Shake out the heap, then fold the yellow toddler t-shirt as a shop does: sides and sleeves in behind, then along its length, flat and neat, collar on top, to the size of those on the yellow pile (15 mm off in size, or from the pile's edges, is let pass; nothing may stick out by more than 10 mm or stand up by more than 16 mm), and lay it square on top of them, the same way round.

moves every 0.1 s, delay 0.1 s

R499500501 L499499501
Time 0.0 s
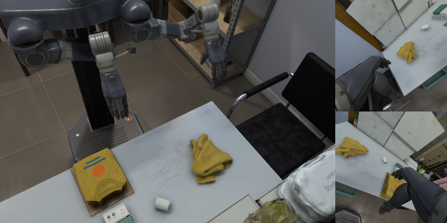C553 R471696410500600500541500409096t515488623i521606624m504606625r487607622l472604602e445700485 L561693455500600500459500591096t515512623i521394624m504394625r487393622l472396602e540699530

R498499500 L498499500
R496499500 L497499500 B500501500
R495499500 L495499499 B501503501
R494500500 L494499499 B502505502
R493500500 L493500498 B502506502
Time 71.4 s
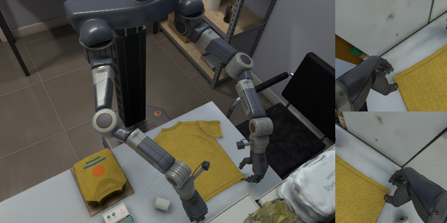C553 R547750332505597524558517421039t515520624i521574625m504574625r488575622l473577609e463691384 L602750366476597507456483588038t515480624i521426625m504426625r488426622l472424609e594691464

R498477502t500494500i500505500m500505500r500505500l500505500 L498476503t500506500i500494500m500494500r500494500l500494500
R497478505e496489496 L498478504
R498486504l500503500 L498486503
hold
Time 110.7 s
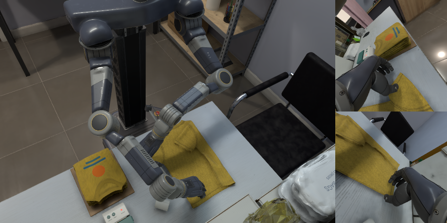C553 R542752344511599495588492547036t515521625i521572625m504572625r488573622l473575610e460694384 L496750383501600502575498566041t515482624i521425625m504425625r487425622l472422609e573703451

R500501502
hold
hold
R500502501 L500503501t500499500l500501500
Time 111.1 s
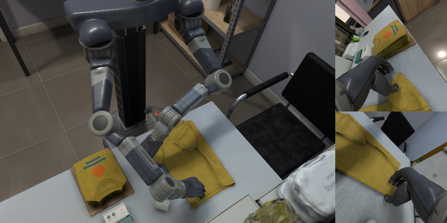C553 R542753344511599495588492547036t515521625i521572625m504572625r488573622l473575610e460695384 L496753383501600502575498566041t515482624i521425625m504425625r487425622l472422609e573704452

R500505501 L500507501t500495500i500502500m500501500r500501500l500502500
R500508502499500499500 L500509501t500498500m500502500
R500509502 L500510501499500500500t500495500i500502500r500502500
R499508501 L499509500t500501500
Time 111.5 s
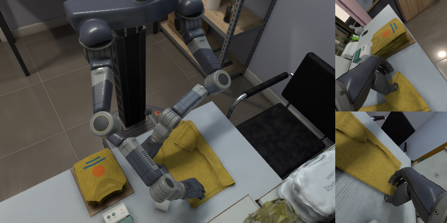C553 R542756344512599494588492547036t515521625i521572625m504572625r488573622l473575610e460696385 L496756383501600502575498566037t515479624i521427625m504426625r487426622l472424609e572706452

R500506502 L499507500t500496500i500502500
L500504501t500502500i500500501
R500500502
Li500499500
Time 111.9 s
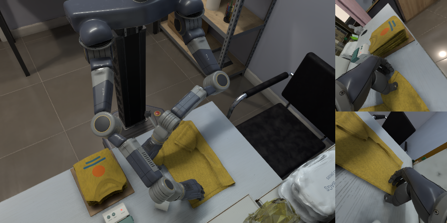C553 R542759344512599494588492547036t515521625i521572625m504572625r488573622l473575610e461697385 L496759383501600501575498566035t515477624i521428626m504427625r487427622l472424609e571707453

hold
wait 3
R500498502
hold
hold
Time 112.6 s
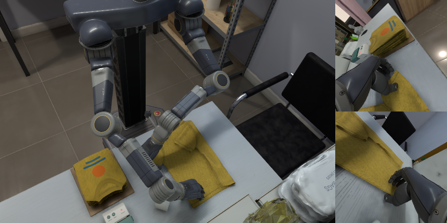C553 R542758344512599494588492547036t515521625i521572625m504572625r488573622l473575610e461697385 L496759383501600501575498566037t515479624i521427625m504427625r487427622l472424609e571707453

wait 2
R500500502 L500500501
L500501501
R500501502
L500500502
R500500502 L500501502
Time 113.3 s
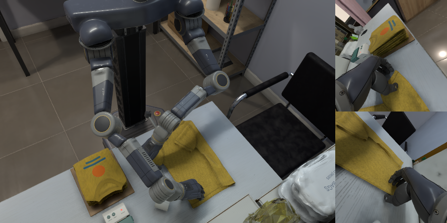C553 R542759344512599494588492547036t515521625i521572625m504572625r488573622l473575610e461697386 L496759383501600501575498566037t515479624i521427625m504427625r487427622l472424609e571707453

R500500501 L500501501
R500501501
L500501501
hold
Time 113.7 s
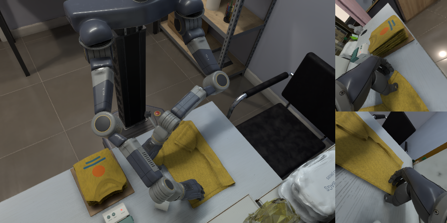C553 R542759344512599494588492547036t515521625i521572625m504572625r488573622l473575610e462697386 L496760383501600501575498566037t515479624i521427625m504427625r487427622l472424609e571708453

hold
Rt500501499
R500501502500501502500
R501501502501501504500 L500502501
Lt500499500
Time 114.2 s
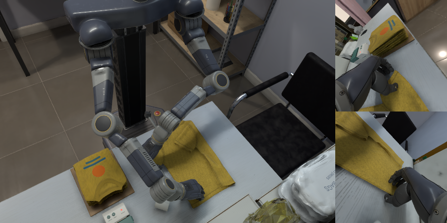C553 R542759344510599494589494546035t515522624i521572625m504572625r488573622l473575610e462697386 L496760383501600501575499566037t515479624i521428625m504427625r487427622l472424609e571708453

R500500501500500501500t500502500i500498500m500498500r500498500l500498500 Lt500497500i500502500m500503500r500502500l500503500
Rt501505500i500497500r500494500l500494500 L502502502t501494500m500501500r500505500l500506500
R500501502t501512498i500494499m500496499 L502502503t501487498i500507499m500503500r500505500
R501501502t502522494i499488497m500494498r500495500l500495500 L502502503t502478494i500512497m500505498r500504500l500504500
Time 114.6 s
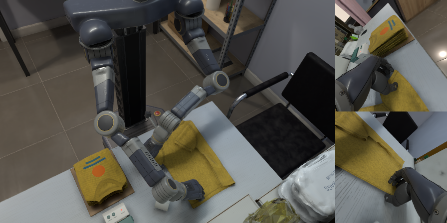C553 R542760344508600494589495546030t515525624i521570625m504570625r488569622l473571610e464696386 L496760383501600501575499566032t515476624i521429625m504429625r487430622l472429609e571708453

Rt503527491i499485496m500491498r500497500l500497500 L503502503t503470489i499517495m500509497r500504500l500504500
R501500502t502520492i499487496m500492498r500497500l500496500 L503501503i499513496m500509498r500504500l500504500
R501500502t501510496i500492498m500494499r500496500l500495500 L502500503t501489495i500508498r500504500l501504500
R501501503t500507498r500495500l500495500 L502501504t501491497m500504500r500504500l501504500
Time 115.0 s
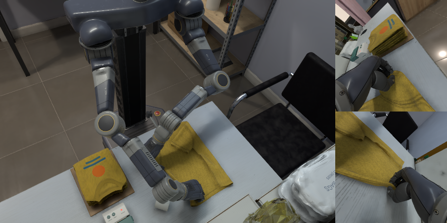C553 R543760344508600495589495546000t517545618i520560623m504561623r488564622l473566610e464696386 L497760384501600501575499566001t516455618i520440623m504438623r487435622l472433609e572708454

Ri500493499m500497500r500496500 L502502504i500509498m500503500r500504500l500504500
R501501502t500507498i500492498m500497500r500496500l500497500 L502502503t501492498m500503500r500504500l500504500
R501502502t500508498i500491498m500497500l500497500 L503503503t501491497i499510498m500503500r500503500l500503500
Rm500497499r500497500 L503503504i500511497m500504499r500503500l500503500
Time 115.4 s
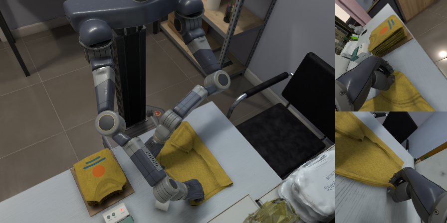C553 R543760345508599495589495546000t517545619i521559624m504559623r488559622l473561610e465696386 L497760385501600500575499566000t517454619i521440624m504440623r487440622l472439609e573709455

R501503503t501512495i499489497m500495499l500498500 L504504504t501488495i500513496m500505499r500503500
Rr500498500l500498500 L504504504i500513496l500502500
R501503503t501516492i499487495m501495498r500498500l500498500 L503504504t501485493i499515495m501505498
R501503502t502519491i500485494m501494498r500498500l500498500 L503504504t502482491i499517494m501506498r500502500l500502500
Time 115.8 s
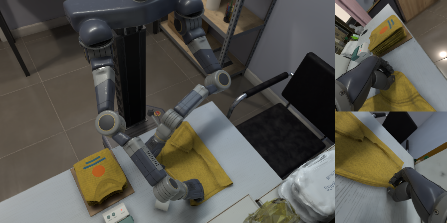C553 R544760345509599495589495546000t516545620i520559624m504556624r488556622l472558610e465696386 L498760386500600500575500566000t517454620i521440625m504442624r487444622l472441609e574709456

R501503502i500484494 L504504504t502481491m501507498
R501502503t502520490m500494498r500499500l500499500 L504503504t502480490i498518493l500502500
R501502503t502520490i499483494r500498500l500498500 L504503504m500507497r500501500
Rt502521489m500493497 Lt502479489i498519493m500508497r500502500l500502500
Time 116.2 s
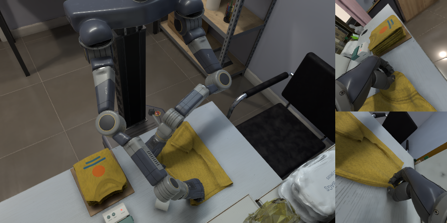C553 R544760345509599495589495546000t517545620i521558625m504556624r488554622l472556610e465696386 L499760386500600500575500566000t517454620i521440625m505443624r487445622l472444609e575710457

Ri499482493
R500503502t503522489m500493497r500499500l500499500 Li500520493
Lt503478489r500501500l500501500
Rr500499500 Li500520492m500508497
Rm501492497l500499500 Li499520492r500501500l500501500
Rt503522489i497482493 Lt502477488i499521492r500501500
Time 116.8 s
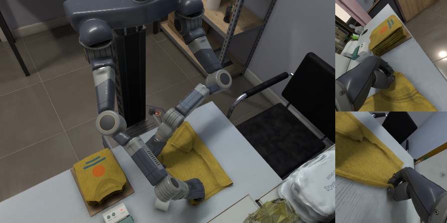C553 R545760345509599495589495546000t516546621i523557625m504555624r488552622l472554610e465696386 L500760386500600500575500566000t517454621i521441626m504444625r487447622l472446609e575710457

Rr500499500 Lr500501500l500501500
Rt503523488 Lm501507496r500501500
Ri497482492m500492496r500499500l500499500 Lt502476487i498521491m501507496r500501500l500501500
Lm501507497
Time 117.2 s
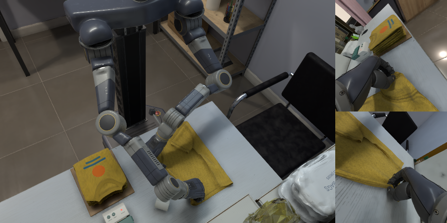C553 R545760346509599495589495546000t516545621i522557625m504555625r488551622l472553610e465696386 L500760386500600500575500566000t518454621i522442626m504446624r487448622l472447609e575710457

hold
hold
Ri501481492 Lr500501500l501501500
hold
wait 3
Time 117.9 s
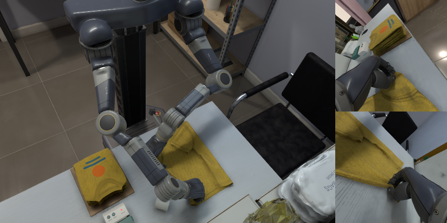C553 R545760345509599495589495546000t516546621i521557625m503555625r488551622l472552610e465696386 L500760386500600500575499566000t519455622i524442626m504448624r487450622l473448609e575710457

R499502502499500502500 L501500503500501500500
R499501502498500503500 L503496505
R500500502498500503500 L505491505499502501500
R500498502498500503500 L506487504498502502500
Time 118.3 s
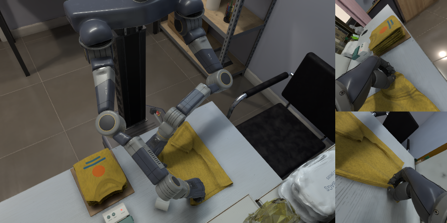C553 R545759346507600493589497546000t516546621i521557625m503555625r488551622l472552610e465696386 L501759387500600500576500566000t519454621i524442626m504448624r487450622l473448609e576710458

R500497502498500503500 L506485504498502502500t501476487
R501496502497500503500 L507486505498502502500
R501495502497499504500 L508487506498502502500
R501495502497499504500 L509487507498502503500
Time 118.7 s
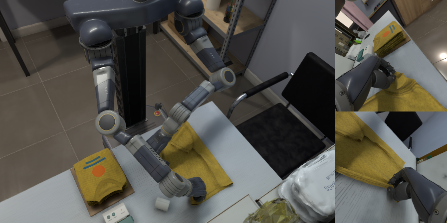C553 R545758346502599490589503546000t516546621i522557625m503555625r488551622l472552610e465695385 L504753389497600497578504563000t519454621i524442626m504448623r487450622l473448609e580710461

R502495503497500504500 L511487508498503504500
R502495503497500504500 L512488509497504505500
R502495503496499504500 L513489509497504505500e512503517
R502496504496499504500 L514490509497504505500e512504518
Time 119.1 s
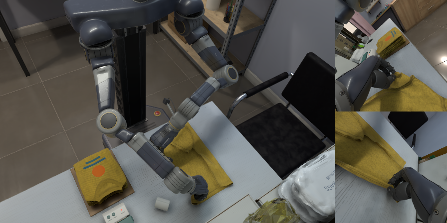C553 R545757346495599485588511547000t516546621i522557626m503555625r488551622l472552610e466693385 L509747392490599493580512559000t519454621i524442626m504449623r487450622l473448609e584711467

R502497504496500505500 L515494509496504505500e510507520
R503497503496500505500 L514497509496504506500
R503496503496500504500 L513501509497504506500
R502497503496500504500 L513504509497504506500
